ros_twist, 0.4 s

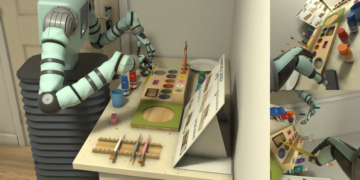R 393 -196 196, 63 28 -72, 13 88 45, 2, tips 13 28 104, 14 47 106, 5 37 56. L 351 186 120, 0 0 -100, -77 63 0, 80, tips 12 7 104, 18 -85 105, 3 -85 105. Base. Camera 425 -1572 780, -7 90 -44, 100 6 -3

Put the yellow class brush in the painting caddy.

right_twist: {linear: {x: 0.109, y: 0.166, z: -0.002}, angular: {x: -0.27, y: -0.43, z: 0.50}}
right_gripper: {position: 0.000}
right_thumb: {thumb_x: 0.000, thumb_y: 0.000, thumb_z: 0.000}
right_index: {index_x: 0.000, index_y: 0.000, index_z: 0.000}
right_middle: {middle_x: 0.000, middle_y: 0.000, middle_z: 0.000}
left_twist: {linear: {x: 0.001, y: 0.000, z: 0.000}, angular: {x: 0.00, y: 0.00, z: 0.00}}
left_gripper: {position: 0.079}
left_thumb: {thumb_x: 0.000, thumb_y: 0.000, thumb_z: 0.000}
left_index: {index_x: 0.000, index_y: 0.000, index_z: 0.000}
left_middle: {middle_x: 0.000, middle_y: 0.000, middle_z: 0.000}
cmd_vel: {linear: {x: 0.000, y: 0.000}, angular: {z: 0.000}}
